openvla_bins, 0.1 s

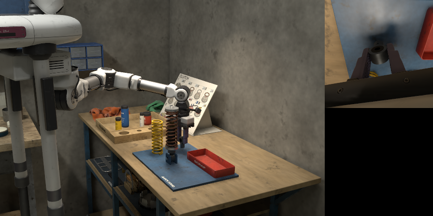R 93 150 1796, 1 96 27, 64 20 -74, 31. Camera 675, 0 -97 -26

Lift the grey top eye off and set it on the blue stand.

128 132 129 128 128 128 46
